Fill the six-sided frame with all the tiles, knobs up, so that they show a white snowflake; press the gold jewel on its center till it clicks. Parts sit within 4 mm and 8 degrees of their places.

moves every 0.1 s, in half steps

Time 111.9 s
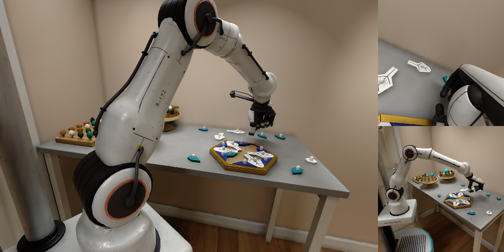C518 R583575458500600503552497585007t524546655i525588657m509561605r486557594l470556585e500478356

R568498579501520496500
R570498581503520497500
R568502576503518497500
R558510567501516496500
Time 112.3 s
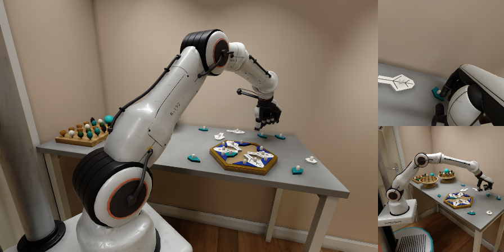C518 R598576475501600503564497577007t524546655i525588657m509561605r486557594l470556585e511492370

R548520554501514496500
R532524533
R516524515503504497500
R504514504
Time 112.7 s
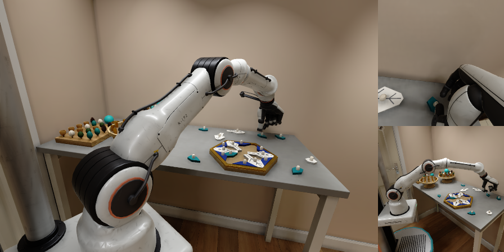C518 R605581484502600502569497573007t524546655i525588657m509561605r486557594l470556585e516504378

R500506500
hold
hold
hold
hold
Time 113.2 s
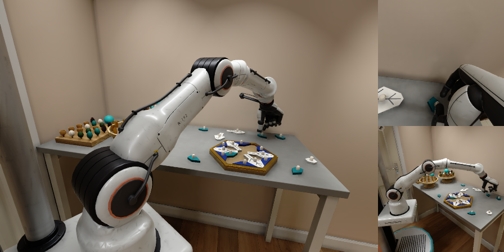C518 R605582484503600503569496572007t524546655i525588657m509561605r486557594l470556585e516504378

hold
R500496497
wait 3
R498506496
R498514496
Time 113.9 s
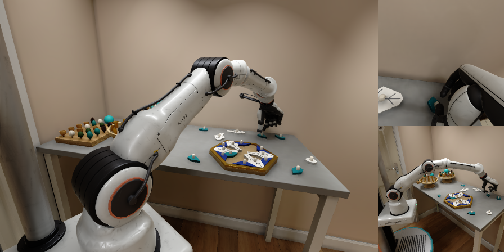C518 R605582484503600503569496572007t524546655i525588657m509561605r486557594l470556585e516504378

R500522497
R500524497t500503500i500497500
R500520497t500505500i501494500
R499512499
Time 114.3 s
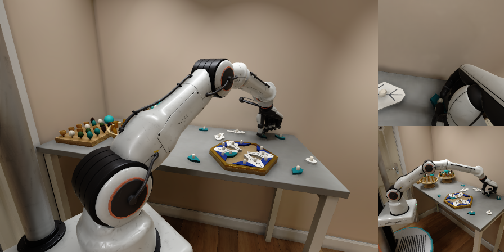C518 R605587484503600503569496572003t524549655i525585657m509561605r486557594l470556585e516505378

R499506499t500503500i501494499
Rt500498500i500494500
Rt500499499i500499499
Rt500500499m500500498r500500498l501500498
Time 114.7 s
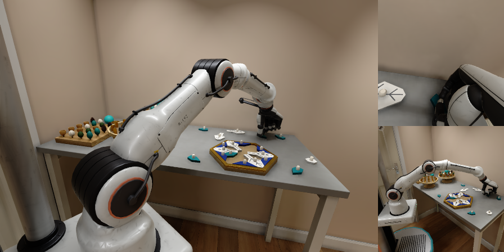C518 R605587484503600503569496572001t524549655i526580657m509561605r486557594l470556585e516505378

Rm500500497r499500496l501500497
Rt500502500i500499500m500500496l500500497
Rr500500497l500500498
Rm500500498
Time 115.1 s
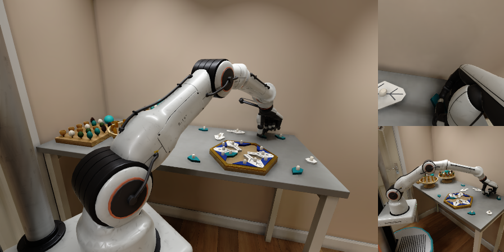C518 R605588484503600503569496572000t524550654i526581656m509562601r486557589l470556581e516505378

R499498499r500501499
R499490499
R499480499
R498460496
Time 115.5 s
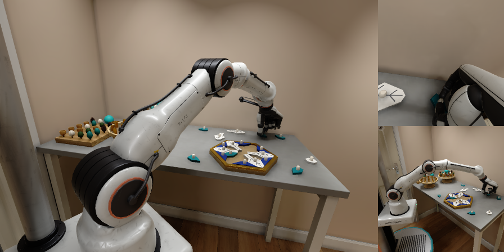C518 R605585484503600503569496572000t524550654i526581657m509562600r486558589l470556581e516505378

R496446493500502500500
R488436483500506500500
R474438469500512500500
R456460450499518499500
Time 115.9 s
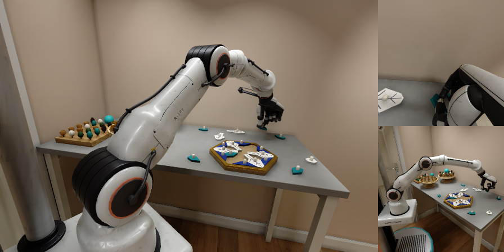C518 R601573479503600504573495568000t524550654i526581657m509562600r486558589l470556581e512497374

R445484436497524500500
R439498428497528500500
R435500421497530500500
R430500419497528500500
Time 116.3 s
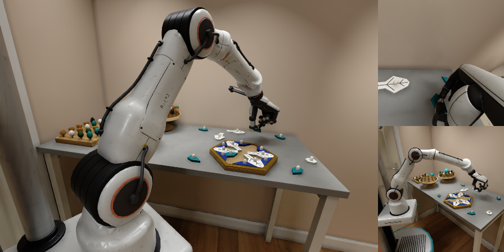C518 R588572463504600503586495551000t524550654i526581657m509562600r486558589l470556581e499481364

R432500418497530503500
R433500419497530503500
R432500418496530502500
R432500418496530502500
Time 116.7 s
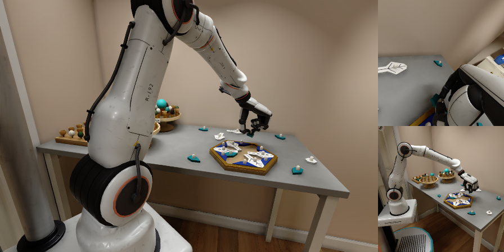C518 R573572446505600503595495531000t524550654i526581657m509562600r486558589l470556581e487471352

R436500422496530502500
R448512436496524502500
R462528456496516502500
R480536475496508502500
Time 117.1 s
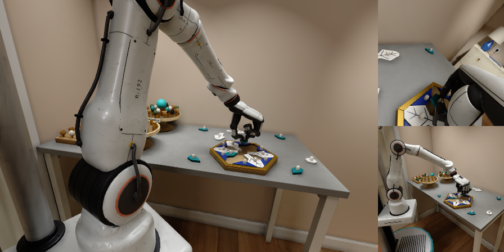C518 R563576434505600502599495516000t524550654i526581657m509562600r486558589l470556581e479467344

R491530489
R498518496
hold
hold
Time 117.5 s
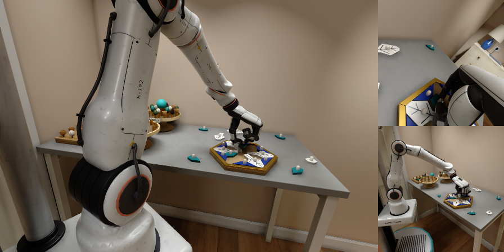C518 R563579434505600500599495516000t524550654i526581657m509562600r486558589l470556581e480468345

R499502499500500506500
R499508499
R501510499500500503500
R500512497
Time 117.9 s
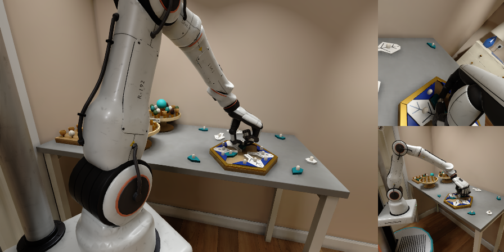C518 R563581434502600500599498516000t524550654i526581657m509562600r486558589l470556581e481468346

R497512500
R496510502i500499500
R496506502t500501500
Rt500499500i500501500
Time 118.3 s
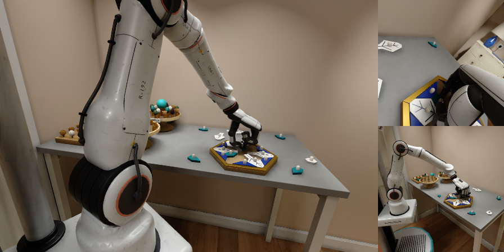C518 R562583434502600500599498516001t524550655i526581657m509562600r486558589l470556581e481468347

Rt500499500i500502500
R500500497t500498500i500503500
Rt500497500i499503500
R500500497i499504500
hold
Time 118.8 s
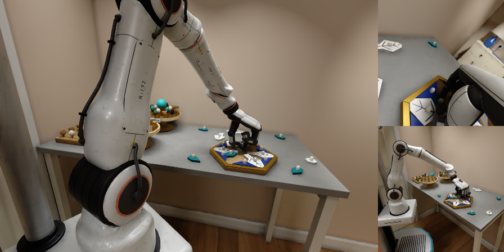C518 R562583434502600500599498516005t524547655i526585656m509562600r486558589l470556581e481468347

Ri500503501
hold
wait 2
R499492499
R500482500i499501501
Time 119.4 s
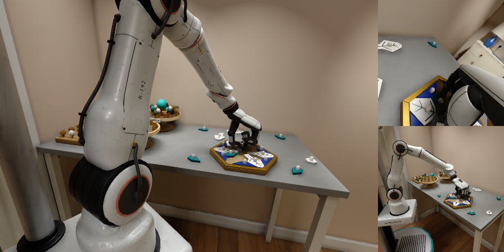C518 R562582434502600500599498516007t524546655i526587657m509562600r486558589l470556581e481468347

R503466508m500500501r500500501l500500501
R505460521500498500500m500500503r500500503l500500502
R508468547500496500500l500500502
R511482572500494500500m500500503r500500503l501500502
